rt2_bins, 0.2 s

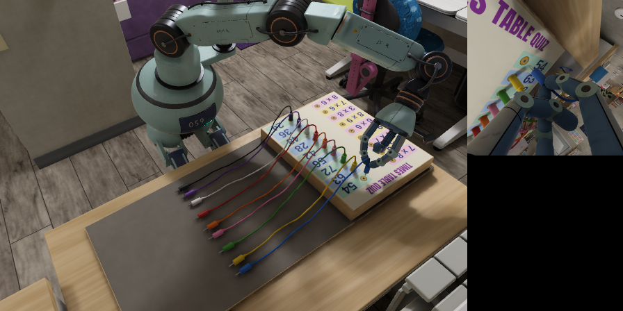R 600 186 108, 14 -73 -67, 16 -65 74, 15, tips 0 29 102, 8 4 145, -8 3 145. Base. Camera 948 -386 780, -61 34 -72, 54 84 -7

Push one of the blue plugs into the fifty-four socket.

0 128 131 123 134 125 124 255 128 128 128 128 128 128 128 128 128 128 128 128
